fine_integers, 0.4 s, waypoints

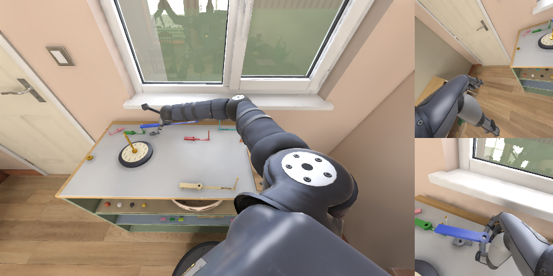R 731 -301 75, 33 29 -90, 70 -72 3, 11, tips 18 28 106, 18 64 108, 6 44 66, -10 40 59, -21 41 54. L 414 401 372, 0 0 -100, -100 0 0, 96, tips 15 12 123, 21 -106 124, 4 -106 125, -13 -107 122, -28 -104 102. Base. Head -45 46. Camera 107 -57 604, 49 -49 -72, -71 -71 0
73141,-30087,7503,-27107,-11118,-6341,1104,1765,2793,10639,1814,6414,10782,632,4381,6643,-981,4018,5886,-2123,4059,5358,41418,40078,37191,22207,-22198,1,9600,1503,1197,12309,2110,-10565,12424,400,-10618,12530,-1255,-10691,12154,-2815,-10437,10222,0,0,0,-7854,8010

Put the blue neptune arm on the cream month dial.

72153,-22802,13804,-25508,-13589,-5977,0,1765,3346,10381,1912,5569,10382,632,4432,6348,-989,4067,5771,-2134,4156,5126,41445,40082,37192,22214,-22205,4,9600,1502,1197,12309,2110,-10565,12424,400,-10618,12530,-1255,-10691,12154,-2815,-10437,10222,-1,0,9,-7852,8010
